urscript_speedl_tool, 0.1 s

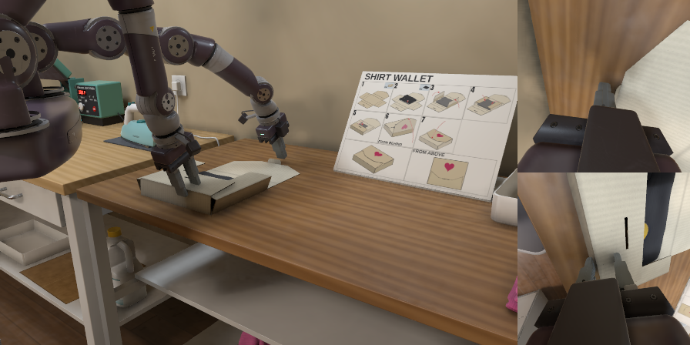R -181 345 1042, 18 94 30, 57 -35 74, 37. L 53 369 1378, 26 91 32, -58 41 -71, 0. Base. Camera 397, -1 29 96, 100 4 0

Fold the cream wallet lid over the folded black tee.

speedl(in_tool([0.000, 0.000, 0.000, 0.00, 0.00, 0.00]), a=5) # right
rq_move(157) # right
speedl(in_tool([0.000, 0.033, 0.054, -0.10, 0.04, -0.02]), a=5) # left
rq_move(255) # left
set_base([0.000, 0.000, 0.00])
